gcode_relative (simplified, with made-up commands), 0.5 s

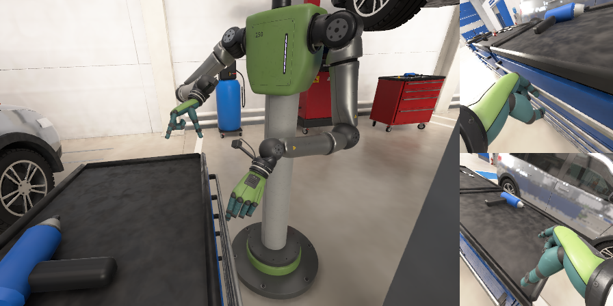R 472 -115 936, 28 30 -91, 93 -32 18, 72, tips 15 -13 123, 15 106 124, 7 44 74, -10 41 66, -21 39 60. L 525 139 761, 26 -28 -92, -93 -32 -16, 16, tips 15 -23 124, 15 -64 124, 7 -44 74, -10 -40 66, -22 -39 59. Camera 877 464 1163, -68 -62 -40, -66 75 -4

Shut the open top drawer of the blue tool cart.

T1 G91 G1 X-0.2 Y-0.6 Z-0.4 A0.0 B0.0 C-0.1 S72.7
T2 G91 G1 X-12.4 Y9.7 Z2.5 A0.0 B0.0 C-0.1 S43.9
T2 M100 (thumb) 0.0 15.9 0.4
T2 M100 (index) 1.4 -26.3 -1.2
